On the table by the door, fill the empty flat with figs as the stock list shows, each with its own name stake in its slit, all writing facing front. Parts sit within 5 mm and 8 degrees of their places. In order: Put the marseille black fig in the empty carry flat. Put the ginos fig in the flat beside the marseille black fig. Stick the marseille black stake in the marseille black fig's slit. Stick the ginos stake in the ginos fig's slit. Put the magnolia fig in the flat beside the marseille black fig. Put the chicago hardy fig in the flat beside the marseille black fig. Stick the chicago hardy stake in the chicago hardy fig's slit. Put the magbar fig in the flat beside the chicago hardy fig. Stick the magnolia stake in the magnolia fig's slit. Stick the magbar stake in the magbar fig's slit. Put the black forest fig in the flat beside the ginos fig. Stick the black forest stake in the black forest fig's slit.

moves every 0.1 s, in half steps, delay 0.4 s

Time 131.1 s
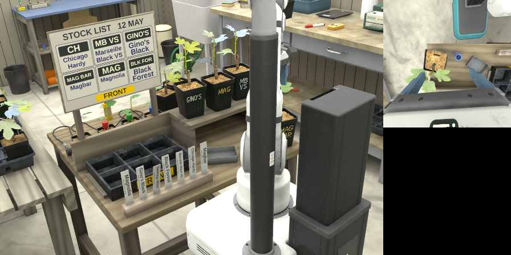C527 R560641599500600501422500438110e544542517

hold
B496500505
B486500517
B474499534
R501498496 B463499552
B456499564
B453498573
B457498573
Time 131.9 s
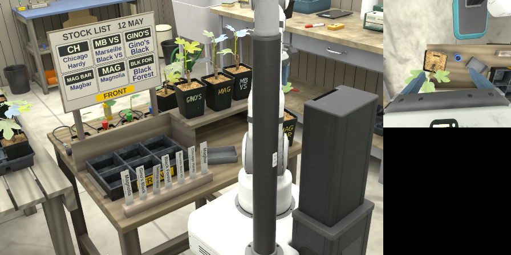C527 R561641597500600500423500436110e545542515

B467499566
B480498550
hold
R501502504
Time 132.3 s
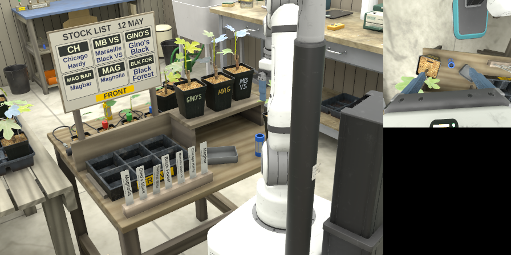C527 R559641585500600501430500428110e552542503

hold
hold
hold
hold
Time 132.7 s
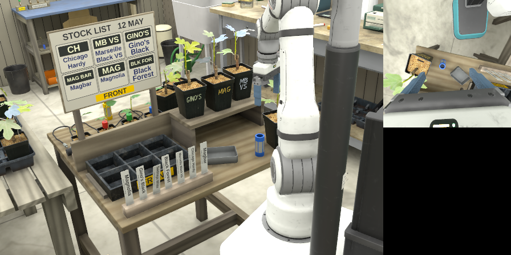C527 R553641578500600501437500422110e555542494

hold
R499498511 B500500500
R498492526
R496484547503502501500
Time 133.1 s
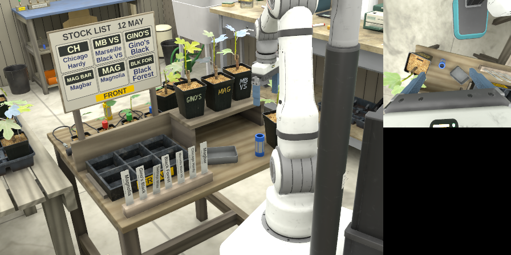C527 R552641579500600501438500422110e554542495

R494474567505506503500
R494462586509512508500
R492456601514516512500
R491452610519522515500
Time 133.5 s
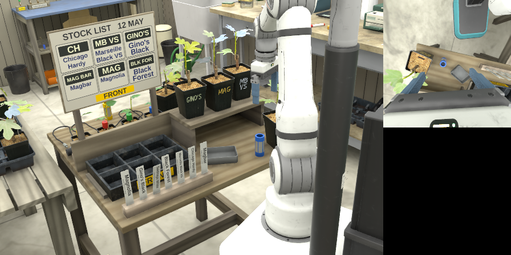C527 R551640582500600500438500422110e554543497

R491450610522524516500
R491450610522526518500
R491454610525526519500
R487460613525526519500
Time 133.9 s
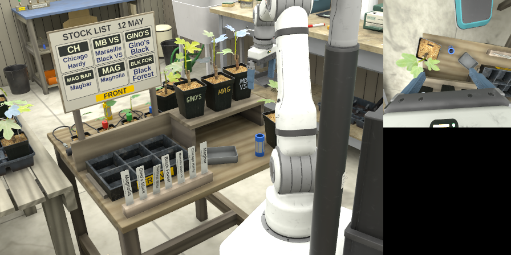C527 R550632600494600508431502427110e554546505

R486466616522526518500
R485482618519524515500
R484500616517518514500
R481520598513512508500
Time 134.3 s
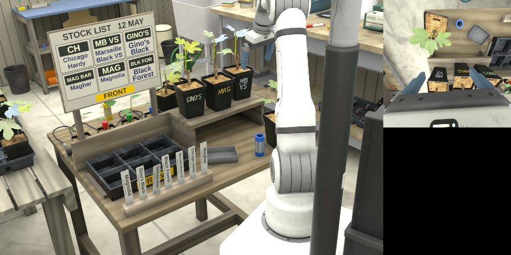C527 R548622622485596525419502441110e556550515

R482534575
R485536545
R491528524
R499514509
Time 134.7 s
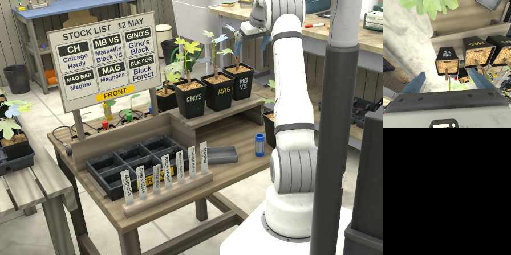C527 R545620645480590539411500454110e556558528

R501506502
hold
hold
hold
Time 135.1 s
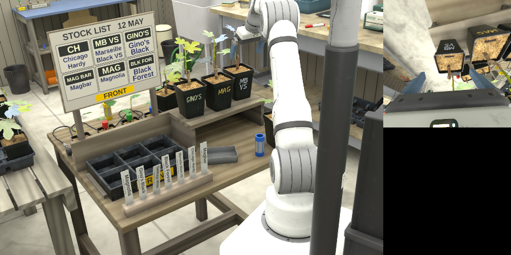C527 R542626654480589541410500455110e555565537

R496506501
R493516504
R486532509
R481542514
R480550517
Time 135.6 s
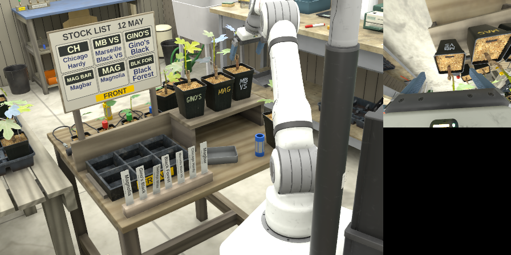C527 R542626654480589541411500455110e555566537

R481552519
R485548517
R489544518
R493534517
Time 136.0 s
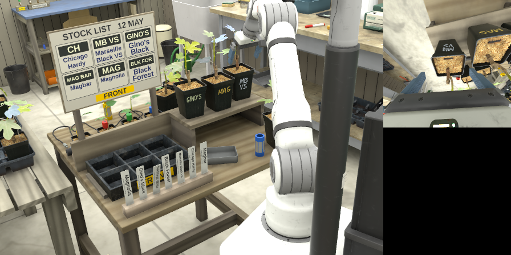C527 R540632655480589541411500455110e554568539

R495526512
R497512505
hold
hold
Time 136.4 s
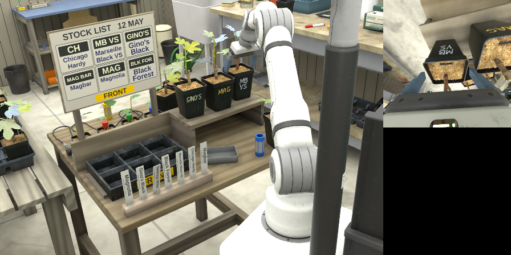C527 R536642659480589541411500455110e552572544

R500498500500500500495
hold
R500500500500500500495
R500500500500500500495
R500500500500500500495
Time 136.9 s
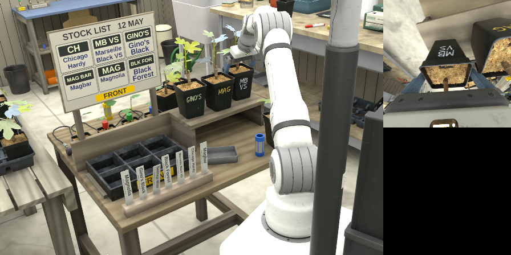C527 R536645660480589541411500455110e552574546

hold
R500500500500500500495
hold
R500500500500500500495
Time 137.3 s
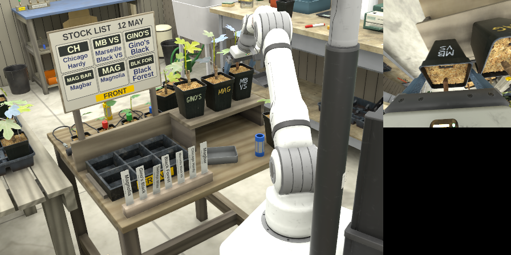C527 R536645661480589541411500455105e552574546

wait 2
R502488499
R503474497
R513448488
R526424477
R542404461
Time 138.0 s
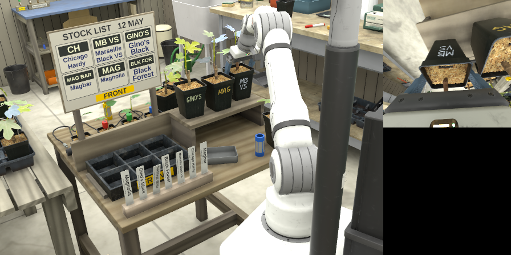C527 R536645661480589541411500455099e552575546

R550400451
R542398441503498501500
R528402430
R501410424500498500500
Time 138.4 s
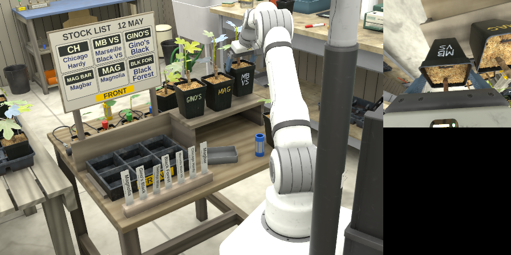C527 R538638659480589540411500455099e553572543

R477418419500498500500
R448432420
R429444422502496499500
R414456426
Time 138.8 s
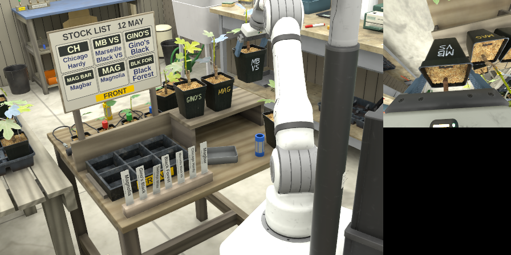C527 R546620648479589540411500455099e556561531

R407466431500496500500
R402472435
R400478437501496502500
R397482440
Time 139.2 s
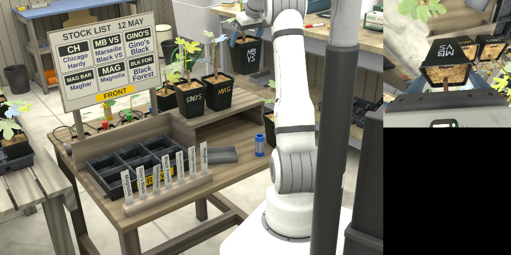C527 R538607632479589540412500453099e553550516

R398488444500496500500
R395494447500496500500
R396500449
R395506451501496502500
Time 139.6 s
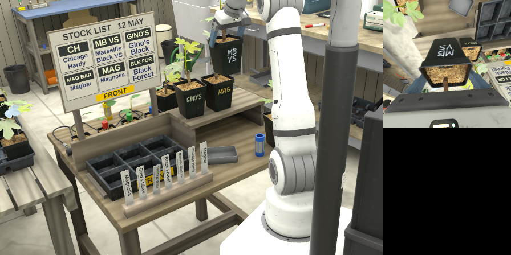C527 R519603619478589539412500452099e548546505

R396510455
R395522460500496500500
R396530462
R399540467500496500500
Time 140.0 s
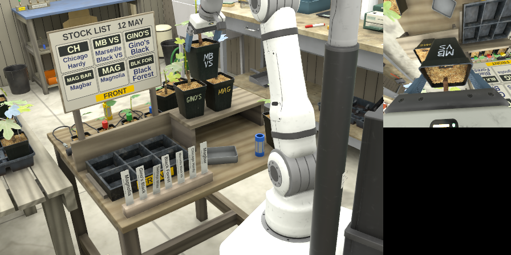C527 R498602609478589539414500450099e544544499

R404548469
R411558471
R414566475501498502500
R421574477
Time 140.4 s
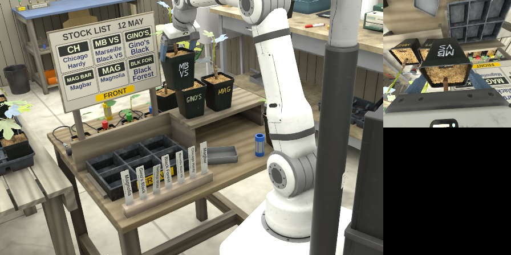C527 R476608600477589539415500448099e537545498

R426578477500496500500
R430582478
R435586479
R440590481
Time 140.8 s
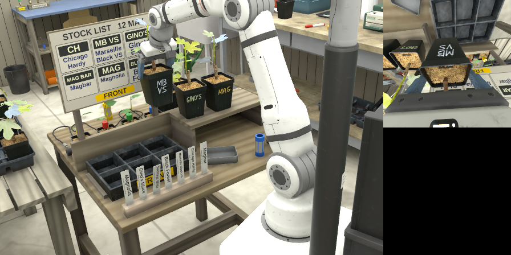C527 R457620595476589538415500447099e529548502

R445588484
R456580487
R469568489
R485548492
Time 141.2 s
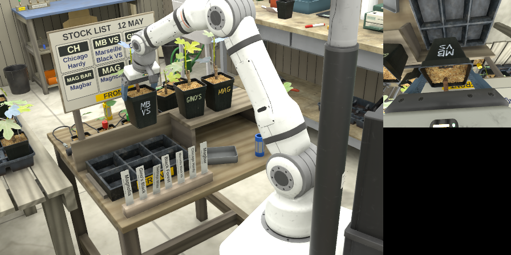C527 R442638591475589538416500445099e518553506

R494530495
R501510497
hold
hold
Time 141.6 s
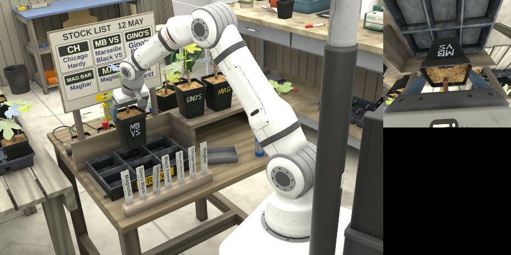C527 R432656588475589538416500445099e509560511

hold
hold
hold
hold
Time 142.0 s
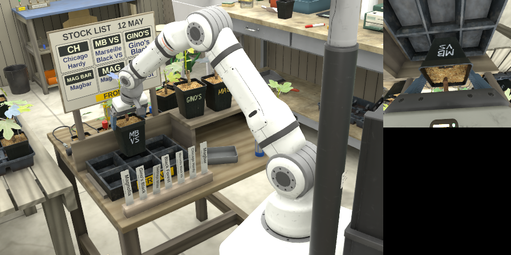C527 R432661588475589537416500445099e507562512

R503490497
hold
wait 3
R502502499505500503500
R501514497508500504500
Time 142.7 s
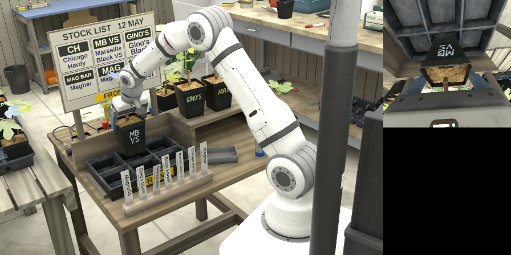C527 R432660587475589538416500445099e507562512

R503528495508500504500
R503534495506500505500
R503534497
R503532497
R503526497
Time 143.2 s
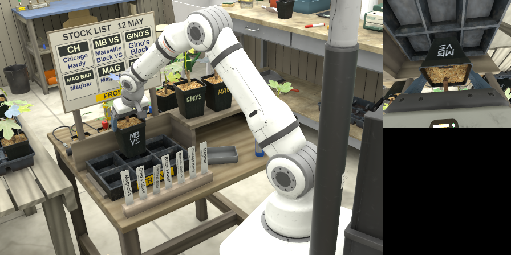C527 R432663587474588540416500445099e507562512

R502524499501500502510
R502512499501500502508
hold
hold
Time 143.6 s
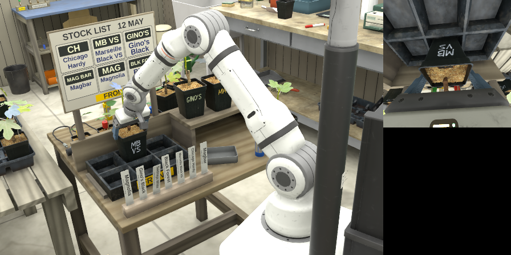C527 R432671587472586542416500445099e505564514

hold
hold
hold
hold
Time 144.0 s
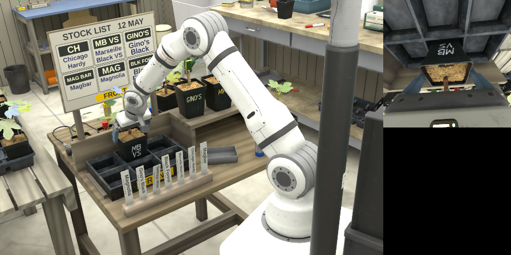C527 R432673587471586542417499445107e504565515

hold
R500502500
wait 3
R503490495
R508478491
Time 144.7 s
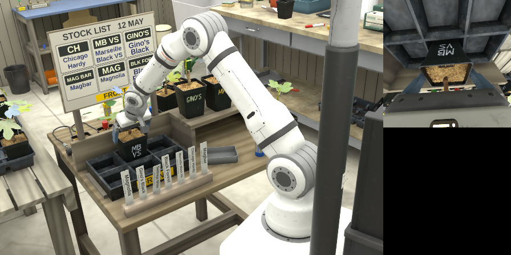C527 R432674587472586542417499445107e504566515

R516458484
R528442481
R542426487499502498500
R557416495499502498503
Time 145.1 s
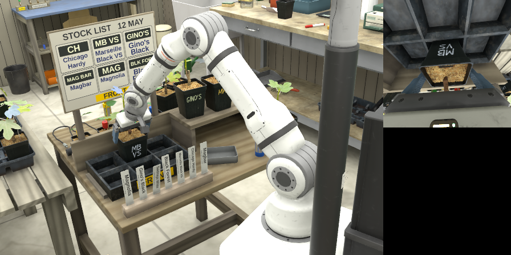C527 R432673587472586542417499445107e504565514

R567414506497504499500
R573416513497504499500
R576420520497506499500
R577424526497506497500
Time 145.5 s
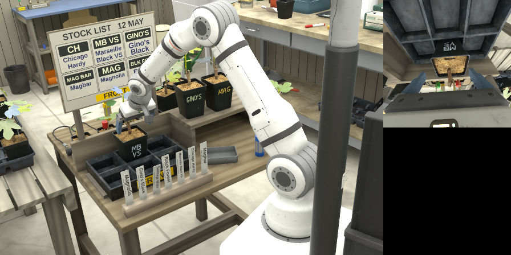C527 R439661584472586542416500446107e510558509

R581428531497506497500
R581430537497506499500
R583434543497506499500
R582440548497506499500
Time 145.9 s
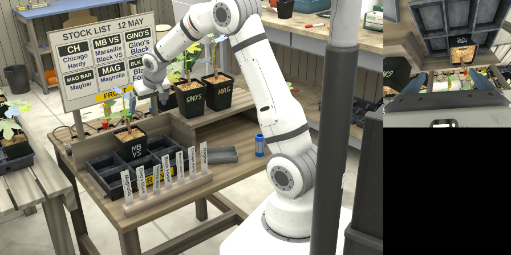C527 R453644587474587542415500448110e523550503

R584452553497506497500
R582460562
R577480570499504498500
R568500575
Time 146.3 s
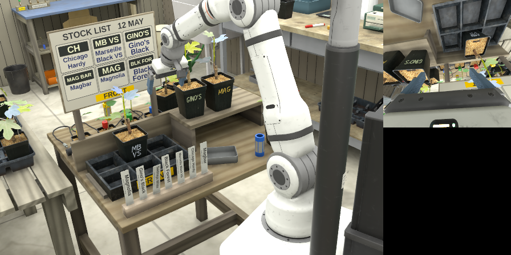C527 R470630595477588541413500451110e532546500

R546524567
R526536557500502500500
R510538537
R500530521
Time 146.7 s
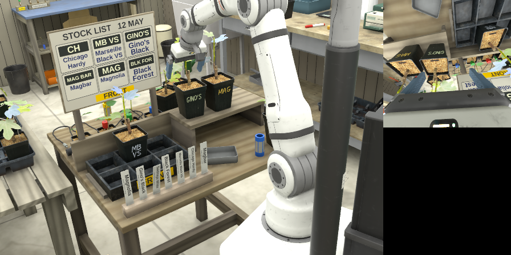C527 R485624607479589541411500454110e537546503

hold
R498504501
hold
hold
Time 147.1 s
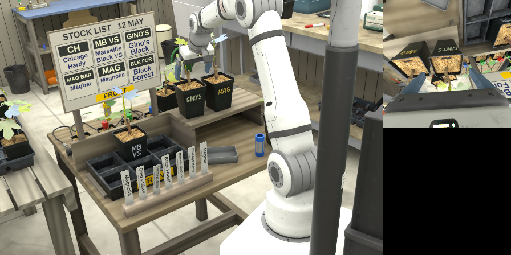C527 R490631618479589540411500455110e537550512

R499508503
R495518506
R493532513
R491540518
R491546519
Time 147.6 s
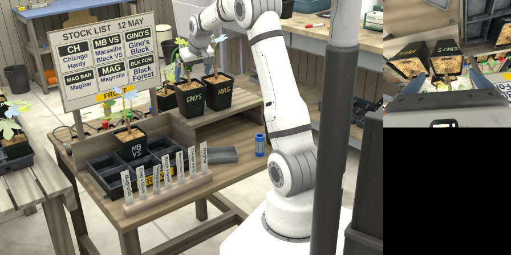C527 R490632618479589541411500455110e537551513

R491544518
R492534515
R495524510
R497512505
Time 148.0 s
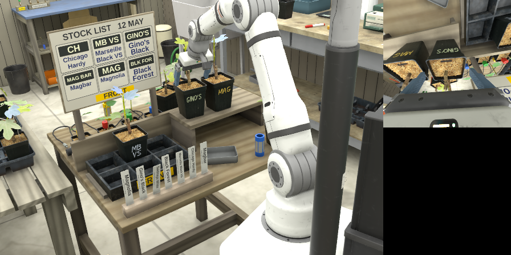C527 R489637620479589541411500455110e535553516

hold
hold
R500500500500498500495
R500500500
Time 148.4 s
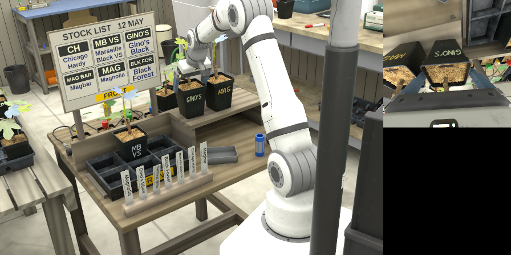C527 R487645624479589541411500455110e533556521

R500500500500500500495
R500498500500502500495
hold
R500500500500500500495
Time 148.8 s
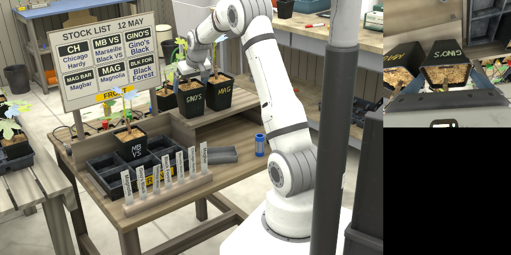C527 R487645624479589541411500454107e533556521

hold
hold
hold
R502500499500500500495
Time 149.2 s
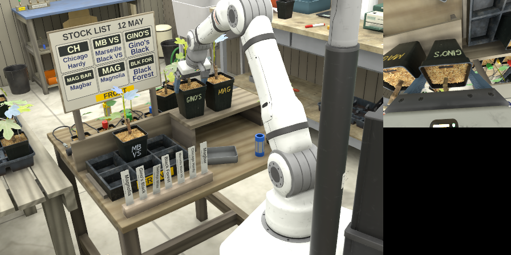C527 R487645624479589541411500455099e533556521

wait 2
R500488500
R497472497
R484450488500498500500
R467434475501496502500
R444440457501494504500
R426466444499492504500
R413502437499490503500
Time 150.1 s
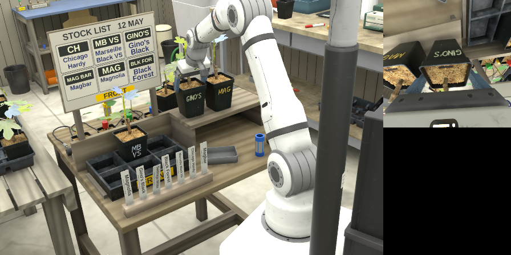C527 R487643624480589540411500455099e533556521

R411534436499490503500
R417562444499490504500
R429576453499492504500
R450580468499494503500
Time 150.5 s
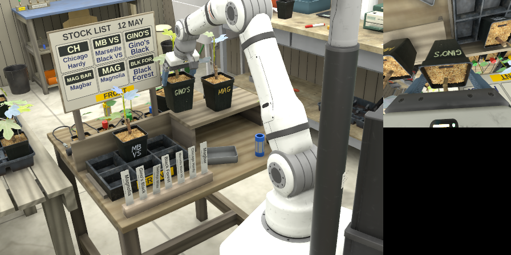C527 R475635615476589538413498451099e531553515

R466574479
R484556488
R494536495
R502512499
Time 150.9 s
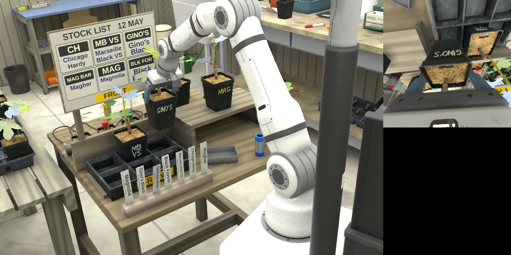C527 R459648604472589536416496446099e524555514

hold
R503494497
hold
hold
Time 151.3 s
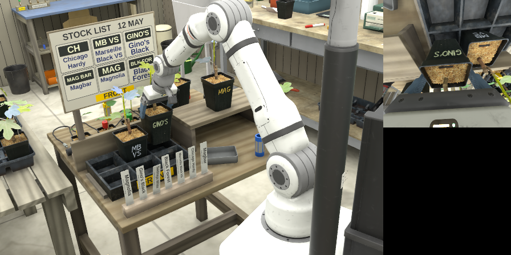C527 R455659602472589536417496445099e519559517

hold
hold
R502492499
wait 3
R502504499501500502500
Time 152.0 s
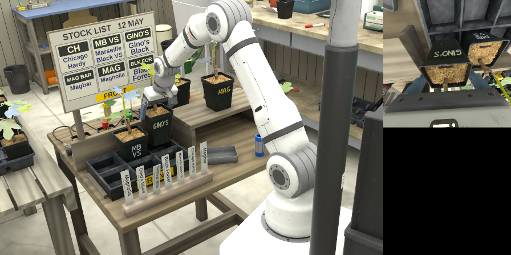C527 R455660602472589536417496445099e519559518

R502516499
R501532502
R499538503
R498538501
R501532497
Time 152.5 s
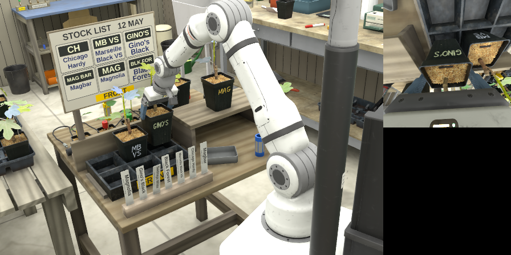C527 R455661602471589536417495445099e519559518

R501524496
R501524497500500500510
R499516498500500500504
hold
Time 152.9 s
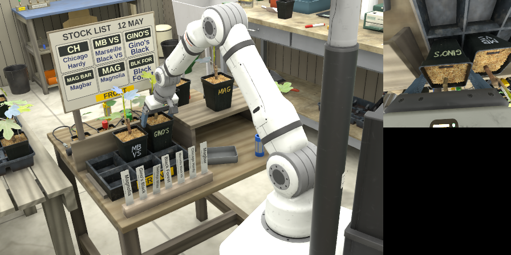C527 R455669603471589536417495445099e517562521

hold
hold
hold
hold
